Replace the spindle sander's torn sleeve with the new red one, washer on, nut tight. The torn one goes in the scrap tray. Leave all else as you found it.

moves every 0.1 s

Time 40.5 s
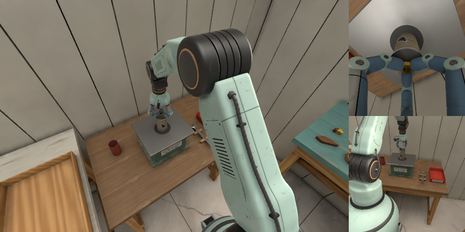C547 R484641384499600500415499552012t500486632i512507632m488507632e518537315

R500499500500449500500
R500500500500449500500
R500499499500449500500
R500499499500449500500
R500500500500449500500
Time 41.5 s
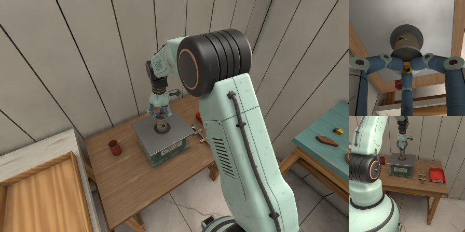C547 R484641384499600500492500400012t500486632i512507632m488507632e518537315

R500500500500471500500
R500500500500490500500
Rt500503498i494496496m506497497
Ri495496497m505498498
hold
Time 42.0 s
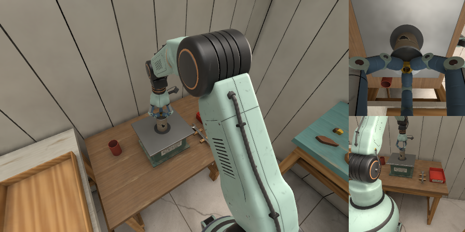C547 R484641384500600500509500400013t500485632i513507632m488507632e518537316

Rm505498497
hold
R500501500
hold
hold
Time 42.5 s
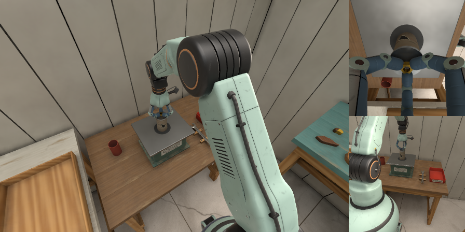C547 R483641384500600500509500400013t500485632i513506633m488507632e518537316

R500495500
R501489500
R504484499500502500500t500502499i495498497m504498498
R509482499500505500500
R524484497500510500500
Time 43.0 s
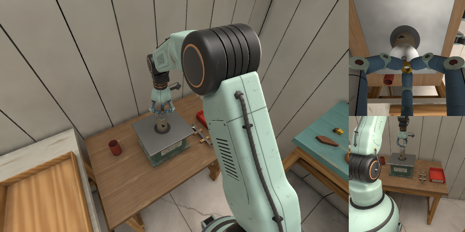C547 R487634383499600500503500400013t500485633i513507633m488507632e520534313

R539489495500514500500
R547501493500516500500
R547513493500517500500
R539528495499516499500
R530540496499516499500
